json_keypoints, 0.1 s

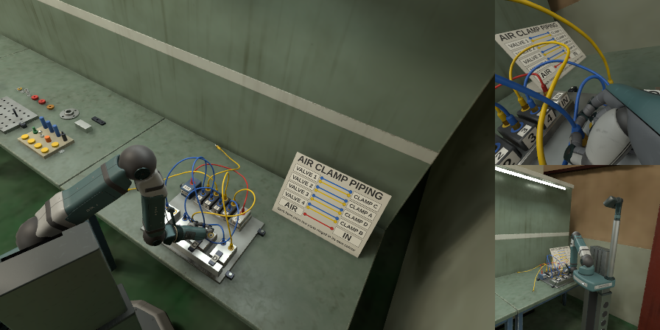R 17 -499 76, 46 -69 -56, -85 -53 -5, 0, tips 17 36 106, 19 57 108, 6 45 62. Base. Camera -627 -119 1156, 54 -48 -70, -59 -80 9
{"arm": {"points": [-38.3, -416.0, 143.0, 25.9, -493.4, 76.8, 8.7, -504.1, 75.8], "thumb": [16.5, 35.5, 105.5], "index": [19.3, 56.7, 108.1], "middle": [6.5, 45.0, 62.1]}, "base": [0.0, 0.0, 0.000]}

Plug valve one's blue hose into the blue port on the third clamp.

{"arm": {"points": [-39.9, -411.4, 139.0, 23.7, -488.6, 71.9, 6.7, -499.1, 70.9], "thumb": [18.7, 44.0, 102.1], "index": [20.3, 48.2, 103.6], "middle": [6.5, 44.9, 62.1]}, "base": [-0.3, 0.0, 0.000]}
